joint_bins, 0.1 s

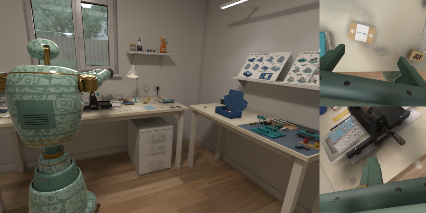R joints 109 24 -98 132 104 -132 168, 454 -95 201, 69 -17 -70, -24 -97 0, 0. L joints 109 87 -100 112 119 -100 55, 421 460 140, 14 -1 -99, -1 -100 1, 110. Torso joints 302. Base. Camera -1141 -469 501, 94 -20 -26, -20 -98 4

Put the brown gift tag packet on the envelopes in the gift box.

128 128 128 128 128 128 128 0 127 129 128 127 128 128 126 255 128 128 128 128
